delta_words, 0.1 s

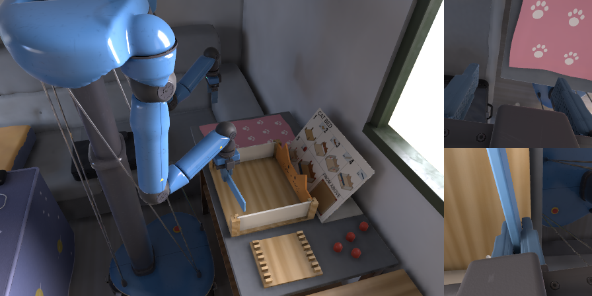R 18 922 856, 2 100 -5, -93 0 -36, 12. L -50 880 1392, 0 100 0, 26 0 -97, 94. Base. Camera 1082, 0 67 75, 100 0 0

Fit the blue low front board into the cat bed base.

R left 13 down 9 away 14 cw 6 close 12 L right 0 B500500500
